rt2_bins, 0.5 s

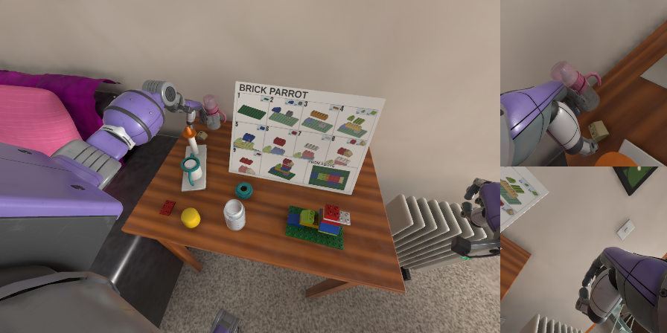R 561 -298 162, 55 -12 -82, 83 8 55, 0, tips 18 38 106, 19 56 108, 6 43 74, -10 40 66. L 565 501 64, 0 0 -100, -99 -12 0, 53, tips 15 -13 124, 24 -81 126, 7 -81 126, -10 -40 66. Base. Head 29 52. Camera 142 36 554, 54 30 -78, 48 -88 0

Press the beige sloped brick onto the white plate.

0 128 128 128 128 128 128 255 128 128 128 128 128 128 128 128 128 128 128 128 127 128 104 128 128 130 113 128 128 128 128 128 128 128 128 128 128 128 128 128 128 128 128 128
